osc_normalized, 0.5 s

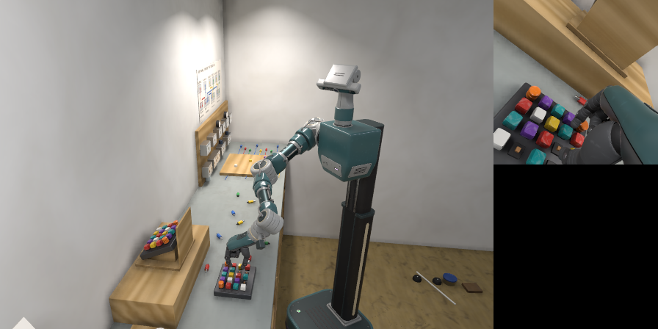R 601 149 62, 6 -5 -100, 84 -54 8, 18, tips 16 22 125, 16 66 125, 6 44 67, -10 41 60, -21 40 55. Base. Camera 956 1060 866, -37 -84 -39, -91 40 0

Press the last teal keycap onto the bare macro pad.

[-0.032, 0.027, 0.014, 0.105, 0.146, 0.000, 0.75, -0.006, 0.017, -0.004, 0.000, 0.000, 0.000, 0.001, -0.003, 0.029, 0.000, -0.001, 0.021, -0.001, 0.000, 0.008, 0.000, 0.000, 0.000]
